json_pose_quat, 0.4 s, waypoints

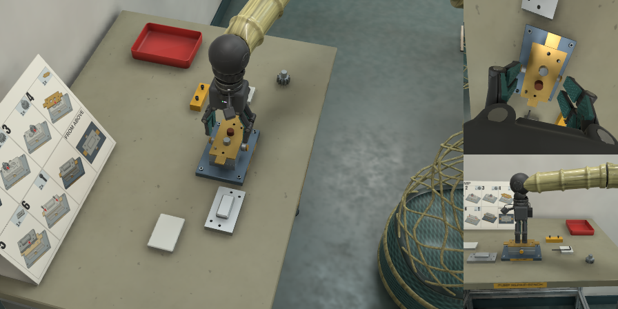R 856 77 96, 0 0 -100, 94 -35 0, 80. Camera 931 1039 1132, -6 -65 -76, -100 8 0
{"arm": {"position": [0.856, 0.077, 0.096], "rotation": [0.001, 0.822, 0.570, 0.000], "gripper": 0.080}}

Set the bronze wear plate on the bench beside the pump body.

{"arm": {"position": [0.856, 0.077, 0.075], "rotation": [0.001, 0.822, 0.569, 0.001]}}
